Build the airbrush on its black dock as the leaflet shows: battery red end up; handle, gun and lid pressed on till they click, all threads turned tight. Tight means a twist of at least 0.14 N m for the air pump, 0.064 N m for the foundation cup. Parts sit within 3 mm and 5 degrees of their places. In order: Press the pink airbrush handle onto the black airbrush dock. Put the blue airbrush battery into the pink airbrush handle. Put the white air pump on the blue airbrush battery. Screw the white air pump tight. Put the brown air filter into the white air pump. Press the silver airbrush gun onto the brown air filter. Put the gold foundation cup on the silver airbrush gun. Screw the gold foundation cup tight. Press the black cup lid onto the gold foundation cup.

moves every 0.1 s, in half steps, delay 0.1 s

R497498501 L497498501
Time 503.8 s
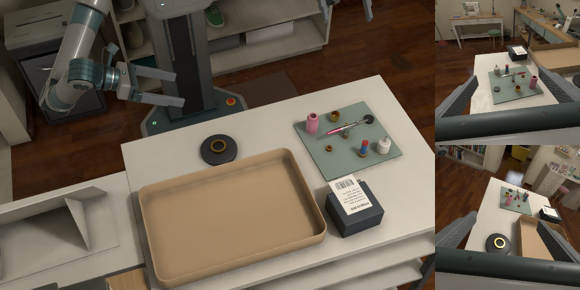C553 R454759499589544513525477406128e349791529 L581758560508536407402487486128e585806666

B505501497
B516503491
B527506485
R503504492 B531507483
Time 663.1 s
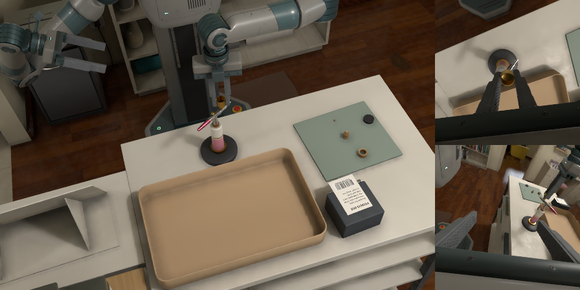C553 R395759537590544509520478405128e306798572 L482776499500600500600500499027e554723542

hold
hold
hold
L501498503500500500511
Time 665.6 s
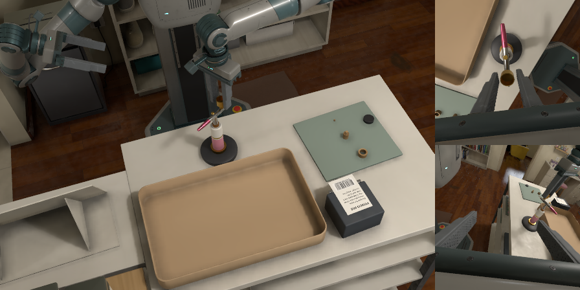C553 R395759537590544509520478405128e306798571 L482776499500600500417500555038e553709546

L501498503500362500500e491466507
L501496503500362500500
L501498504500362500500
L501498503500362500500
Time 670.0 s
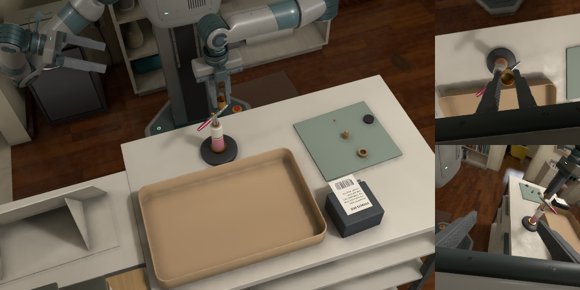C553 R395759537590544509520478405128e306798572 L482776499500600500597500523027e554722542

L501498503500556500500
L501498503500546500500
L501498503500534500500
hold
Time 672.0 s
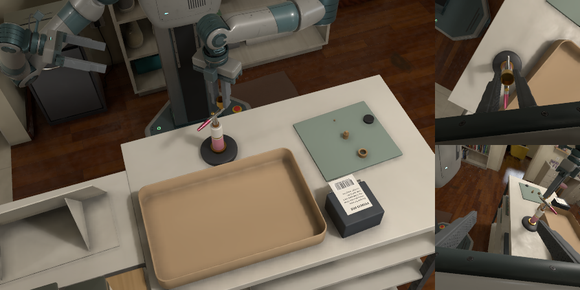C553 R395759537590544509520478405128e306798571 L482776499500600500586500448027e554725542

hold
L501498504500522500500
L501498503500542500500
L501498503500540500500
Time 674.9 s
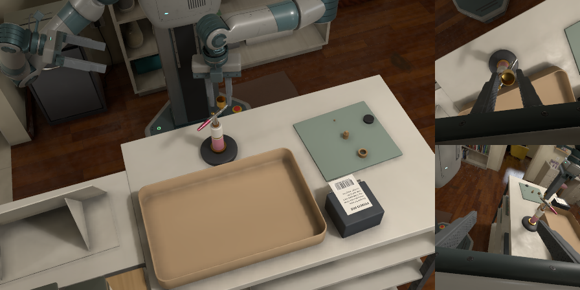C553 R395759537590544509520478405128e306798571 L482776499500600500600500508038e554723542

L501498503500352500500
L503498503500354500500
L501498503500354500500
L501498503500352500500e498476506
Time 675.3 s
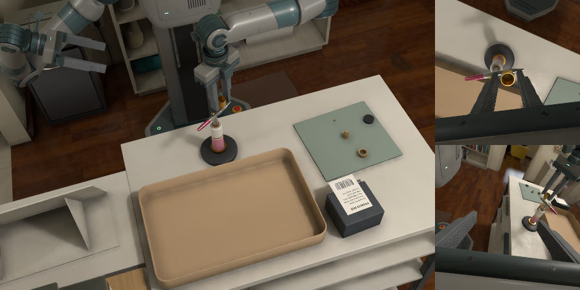C553 R395759537590544509520478405128e306798572 L482776499500600500561500579038e554719543

L501498503500352500500
L501498503498352499500
L501498503498354499500
L502498505500354500500e497472508
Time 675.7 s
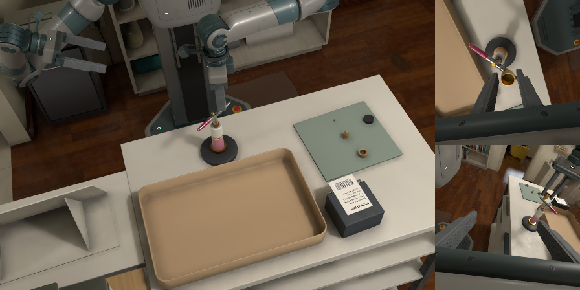C553 R395759537590544509520478405128e306798572 L482776499500600500483500598038e554715544

L501498503500352500500
L503496503500352500500
L501498503500352500500
L501498503500354500500e491468507
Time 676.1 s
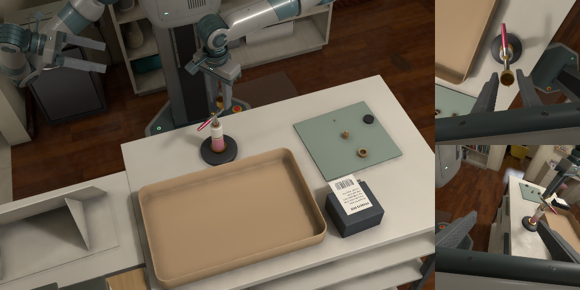C553 R395759537590544509520478405128e306798571 L482776499500600500415500553038e553710545

L501498503500354500500
L501496503498352499500
L501498503500352500500
L501498503500360500500
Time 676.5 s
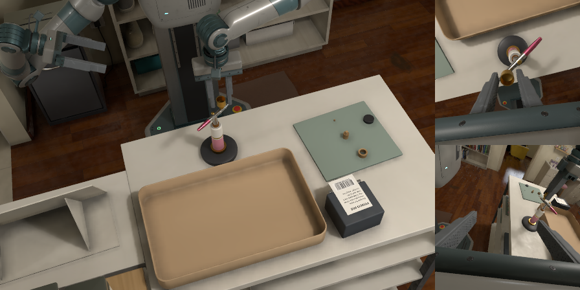C553 R395759537590544509520478405128e306798571 L482776499500600500404500474038e552704547

L503498503500400500500
L501498503500444500500
hold
hold
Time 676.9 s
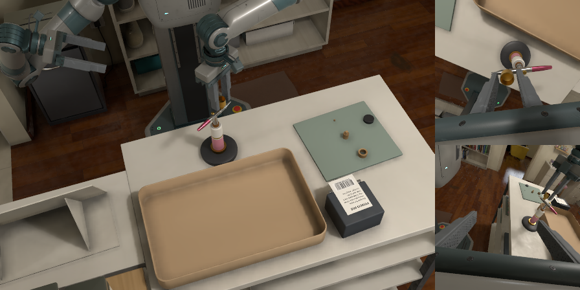C553 R395759537590544509520478405128e306798571 L482776499500600500438500422038e551700548

hold
hold
L501498503500500500462
hold
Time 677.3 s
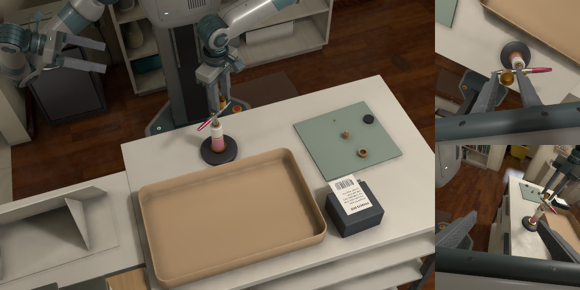C553 R395759537590544509520478405128e306798571 L482776499500600500440500420038e551700548

L501498503
hold
L501498503500508500500
L501498503500522500500
L501498503500534500500
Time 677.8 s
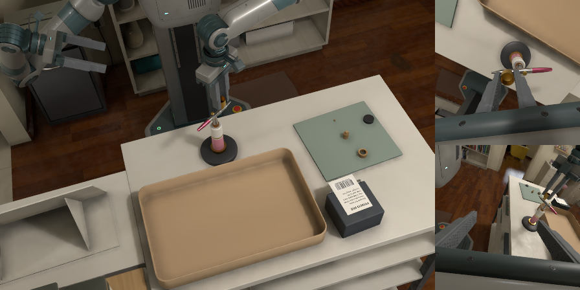C553 R395759537590544509520478405128e306798571 L482776499500600500439500421027e551700548

L501498503500540500500
L501498503500544500500
L501498503500544500500
L501498503500546500500e501506498
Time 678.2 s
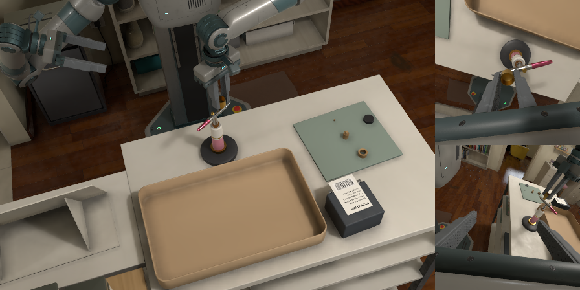C553 R395759537590544509520478405128e306798571 L482776499500600500424500435027e552702548

L501498503500544500500
L501498503498544499500
L501498503498544499500
L501498503499546502500
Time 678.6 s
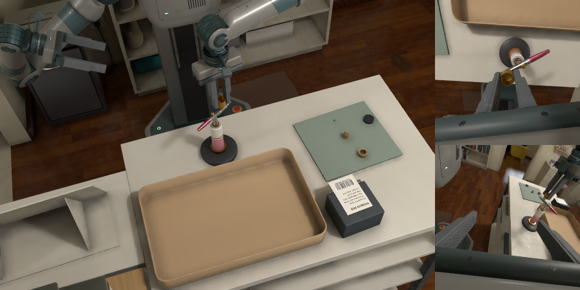C553 R395759537590544509520478405128e306798571 L482776499500600500410500456027e552703547

L501498503499546502500
L501498503500544500500
L501498503498544499500
L501498503500544500500
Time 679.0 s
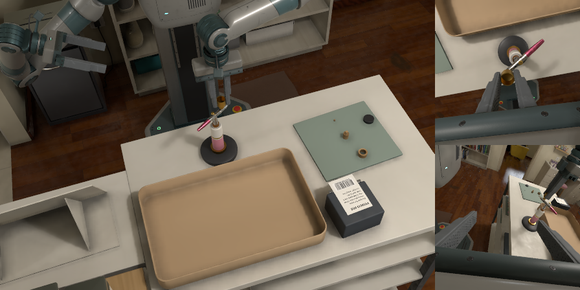C553 R395759537590544509520478405128e306798571 L482776499500600500402500480027e553705547

L501498503499546502500
L501498503499540502500
L501498503500530500500
L501498503498522499500
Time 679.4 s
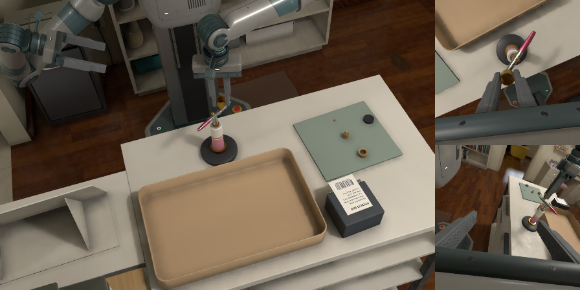C553 R395759537590544509520478405128e306798571 L482776499500600500400500505027e553707546

L501498503500492500500
hold
hold
hold
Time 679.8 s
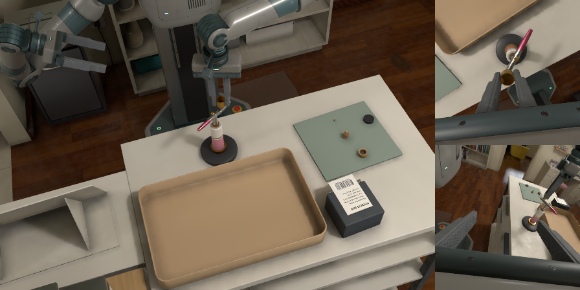C553 R395759537590544509520478405128e306798571 L482776499500600500400500508027e553707546

hold
L501498503500508500500
L501498503500518500500
L501498503500518500500
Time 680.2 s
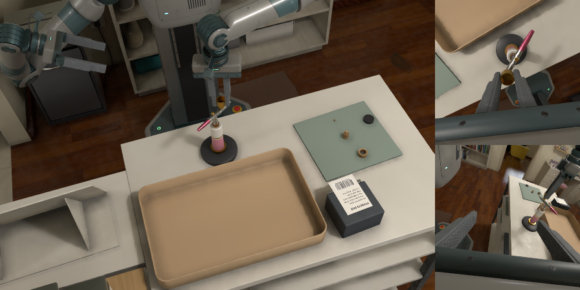C553 R395759537590544509520478405128e306798571 L482776499500600501400500507027e553707546

hold
hold
hold
hold
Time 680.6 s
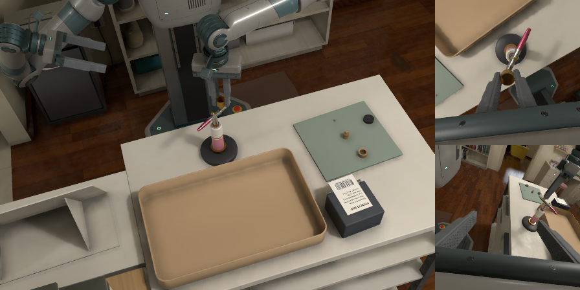C553 R395759537590544509520478405128e306798571 L482776499500600501401500514027e553708546

L501498503500500500540
L501498503500500500540
L501498503500500500540
L502498505500502500511
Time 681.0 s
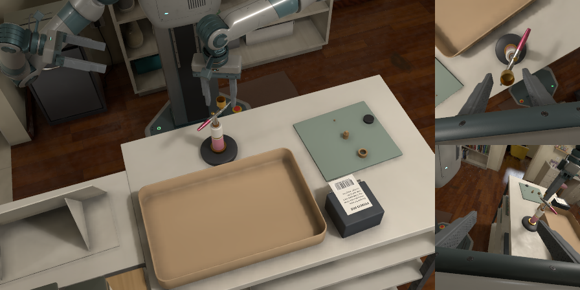C553 R395759537590544509520478405128e306798571 L482776499500600501401500514072e553708546

hold
hold
L501482503497498501500
L504452501
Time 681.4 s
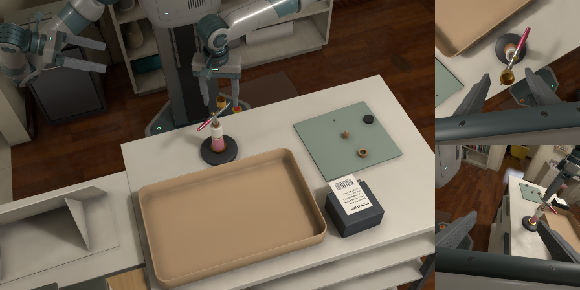C553 R395759537590544509520478405128e306798571 L482776499500600501401500515074e553708546

L520426505496492501500
L547414510494486500500
L580436515491480501500
L608478518489478501500
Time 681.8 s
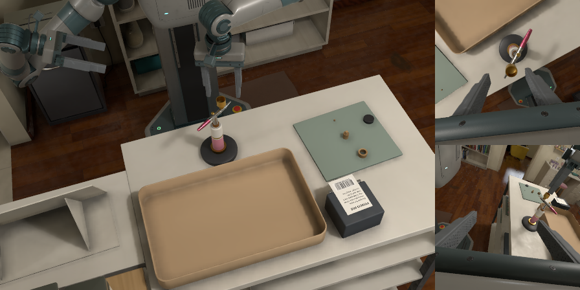C553 R395759537590543509520478405128e306798571 L486765499500600498400500510074e555703549

L624520520489476501500
L630546522489474501500e602526567
L630558522489474501500
L630560522488474498500
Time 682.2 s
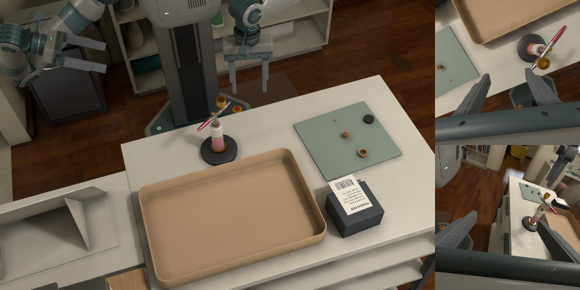C553 R395759537590544509520478405128e306798571 L506768502500600492400500496074e570703559

L629560524488476498500
L631560524488476498500
L632560522488474498500
L632562522489474496500e572544580
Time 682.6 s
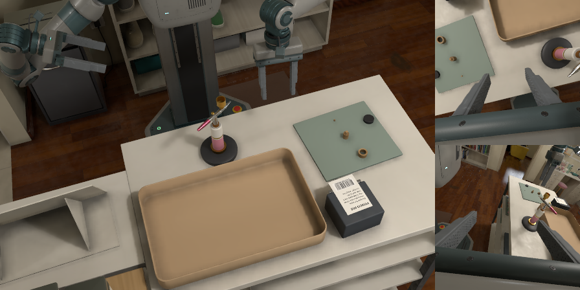C553 R395759537590543509520478405128e306798572 L527778505502599485402499482074e586710572

L632560522489474496500e565542582
L632560522489476496500e558542582
L631560524489476496500
L632560522489474496500
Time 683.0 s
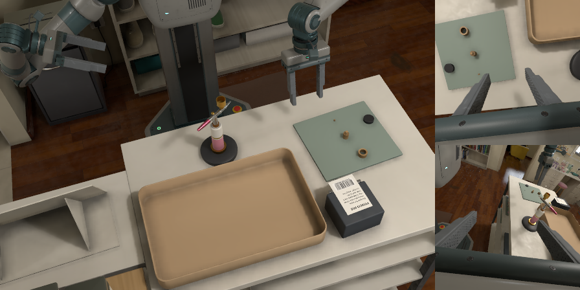C553 R395759537590544509520478405128e306798571 L548788508506598479405499468074e598717586

L632560522489474494500
L632560522489474494500
L632560522489474494500e532540572
L632560522489474494500e528536571
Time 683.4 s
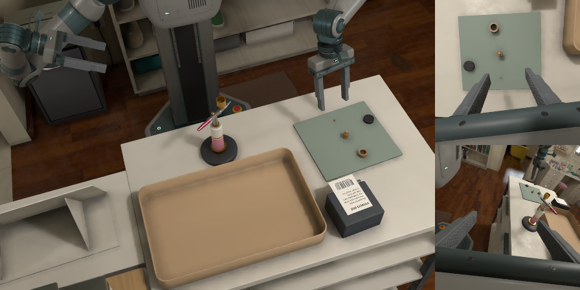C553 R395759537590544509520478405128e306798571 L570798512512596475411499455074e606726599

L631558524490476492500
L629558524490476492500
L611556522492478493500
L583554516494484494500
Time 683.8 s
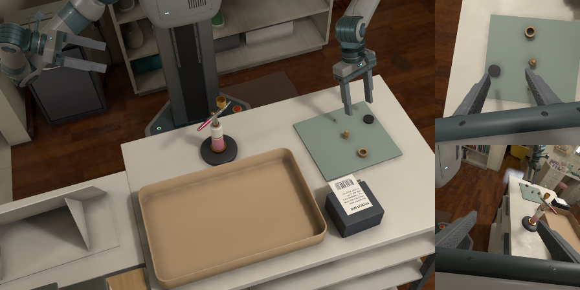C553 R395759537590544509520478405128e306798571 L591808515519594472418499443074e610732611

L547542510495490496500
L523524506
hold
L501502503
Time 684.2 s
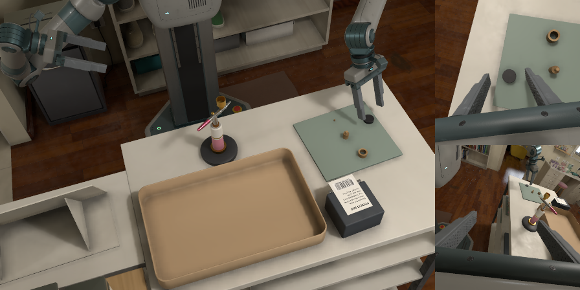C553 R395759537590544509520478405128e306798571 L600815517522593471422499438074e612736615

hold
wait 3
L497496501
hold
hold
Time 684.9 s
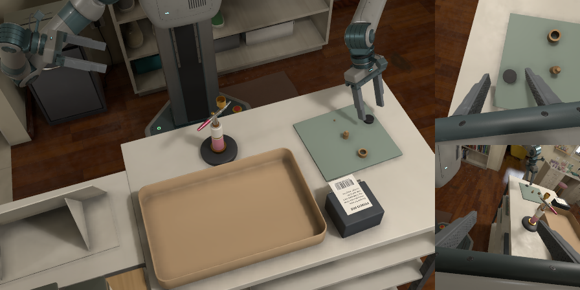C553 R395759537590544509520478405128e306798571 L600815517523593471422500438074e612736615

hold
L499516496
L501532492500502500500
L501544492
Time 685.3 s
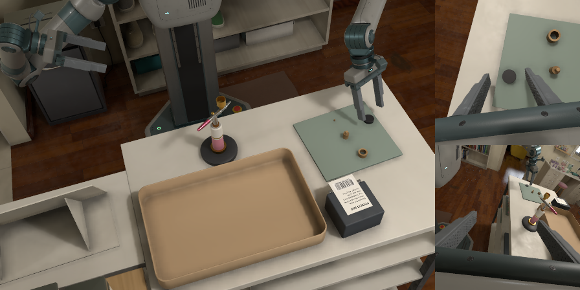C553 R395759537590544509520478405128e306798571 L600816516523593471422499438074e612736615

L502540494e496504482
L500528500e498502489
L499512502500500500500
hold
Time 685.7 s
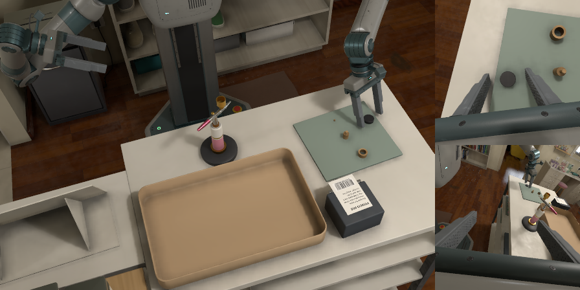C553 R395759537590544509520478405128e306798571 L600823515522593471421500439074e611737613

hold
hold
L499498502500500500460
L499498502500500500460
L497498501500500500460
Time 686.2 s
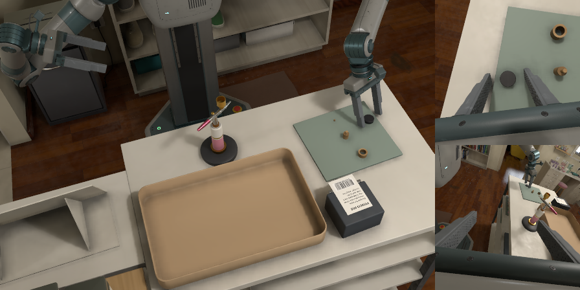C553 R395759537590544509520478405128e306798571 L600823515522593471421500439053e611738613

L497498501500500500462
L499498502
hold
L496484501500502500500
L485458499500506500500
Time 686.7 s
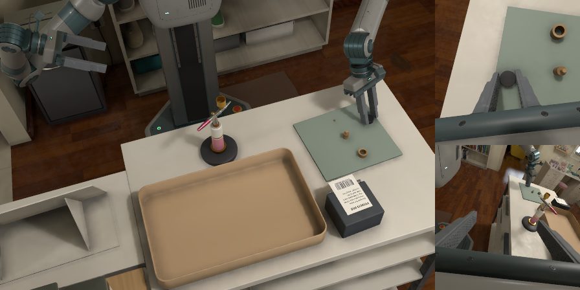C553 R395759537590544509520478405128e306798571 L600823515522593471421500439033e611738612

L461438497500512500500
L426430493500516500500
L398432490500520500500
L381436488500524500500e485466457
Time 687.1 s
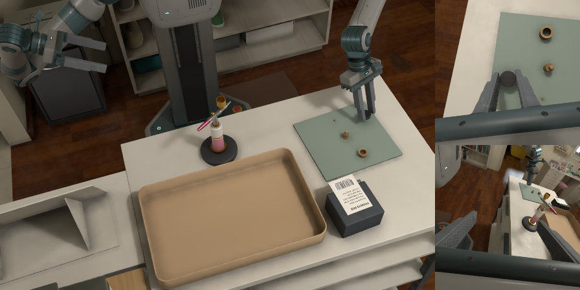C553 R395759537590544509520478405128e306798571 L595815514521593470418500443033e611735612

L375438488500526500500
L374438490500526500500
L374436490500524500500
L372438490502524501500
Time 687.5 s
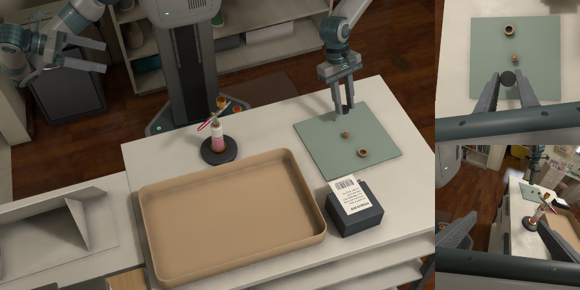C553 R395759537590544509520478405128e306798571 L575805512517593467411500454033e609730606

L373438488502526501500e469456432
L372438490502526501500
L374436490500526500500
L372438490499526502500
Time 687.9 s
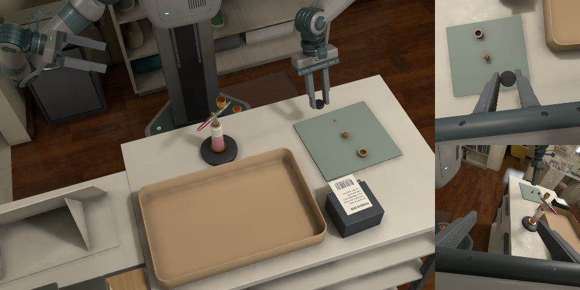C553 R395759537590544509520478405128e306798571 L554795510512593465405501467033e604723595

L374438490499524502500e451456428
L374438490499524502500e445450428
L374438490500526500500e440448428
L372438490500526500500e436450429
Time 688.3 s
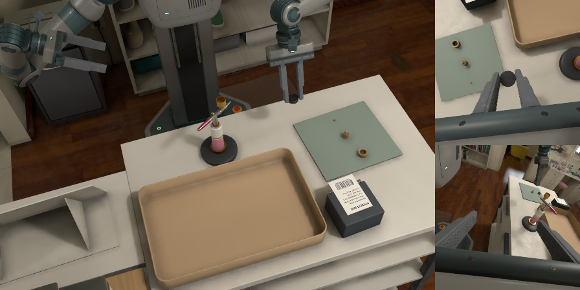C553 R395759537590544509520478405128e306798571 L533785508507593464402500481033e596716583

L374438490500526500500e431454430
L374438490499526502500e428456433
L374438490499526502500e425456436
L374438490499524502500e422456439
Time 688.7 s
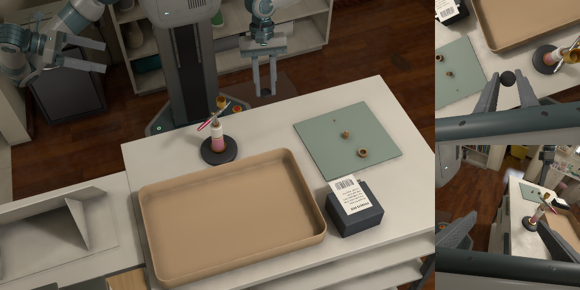C553 R395759537590544509520478405128e306798571 L512775506502593463400501495033e585707572

L374442490499524502500e417458441
L376450491500524500500
L396472494500522500500
L431504497499516502500
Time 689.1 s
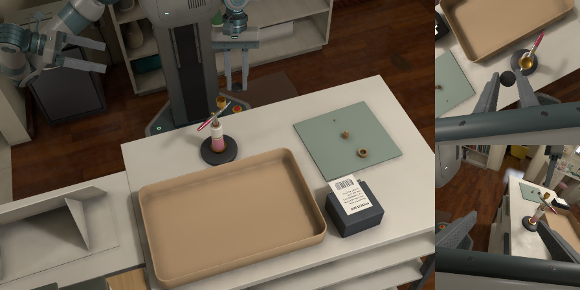C553 R395759537590544509520478405128e306798571 L492766504497593464400501509033e572700562

L464522500499510502500
L489520502499506502500
hold
hold
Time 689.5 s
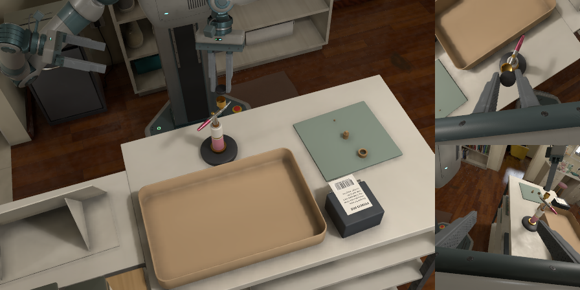C553 R395759537590544509520478405128e306798571 L483767503494593464401500516033e566701557

hold
hold
L501500503
L503500503
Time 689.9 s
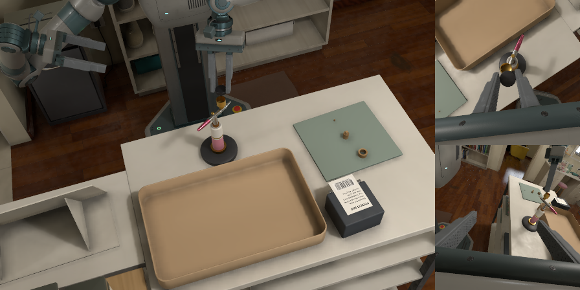C553 R395759537590544509520478405128e306798571 L482768503494593464401500517033e566701557

L505502504
hold
hold
hold
